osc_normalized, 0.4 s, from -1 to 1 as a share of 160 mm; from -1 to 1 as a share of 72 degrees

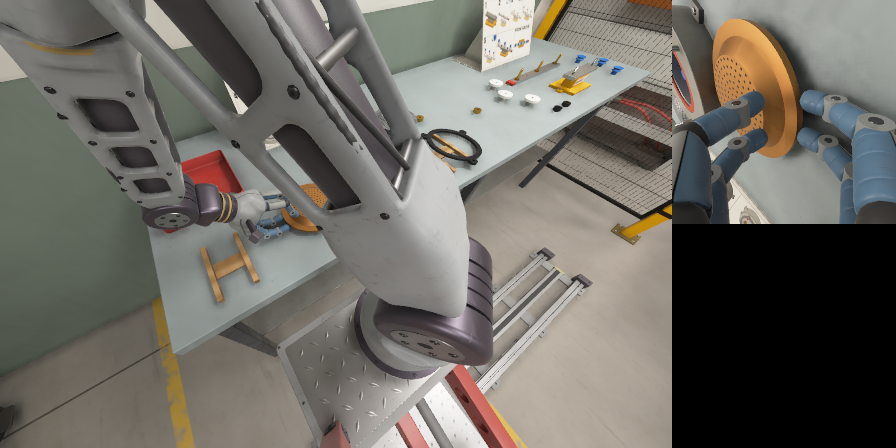R 645 71 32, 3 -70 -71, -2 71 -70, 28, tips 19 -23 147, 18 21 146, -18 20 146, -18 -23 147. Base. Camera 283 151 490, 48 -31 -82, -54 -84 0

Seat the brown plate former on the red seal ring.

[0.004, -0.056, -0.016, 0.060, 0.003, 0.001, 0.54, 0.000, 0.000, 0.000, 0.000, 0.000, 0.000, 0.000, 0.013, 0.004, 0.000, 0.000, 0.000, 0.000, 0.001, 0.001]
